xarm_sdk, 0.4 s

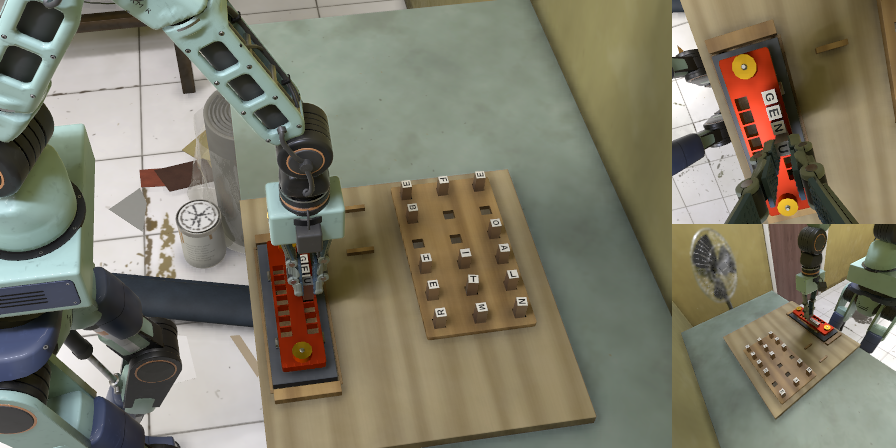R 389 -76 102, -1 0 -100, 100 -1 -1, 14. Base. Camera 324 -823 1162, 9 62 -78, 99 -15 0
arm.set_servo_cartesian([389.5, -76.5, 101.7, -179.5, 0.2, 89.6])
arm.set_gripper_position(85)
base.move(0.0, 0.0, 0.0)

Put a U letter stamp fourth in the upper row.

arm.set_servo_cartesian([389.5, -77.4, 85.5, -179.6, 0.2, 89.6])
arm.set_gripper_position(0)
base.move(-0.1, 0.0, 0.0)
